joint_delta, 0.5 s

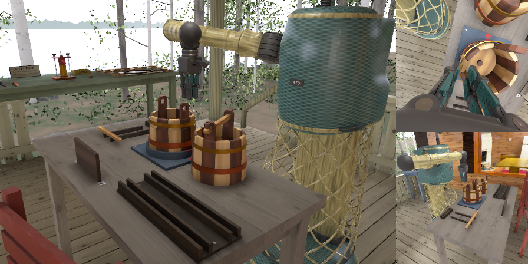R joints 111 68 76 134 -81 -89 -23, 525 -276 1009, 0 0 -100, 100 -4 0, 20. Torso joints 624. Base. Camera 1326 687 1271, -63 -71 -32, -75 66 1

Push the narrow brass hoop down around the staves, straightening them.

R522539504450526485415480 B500500500
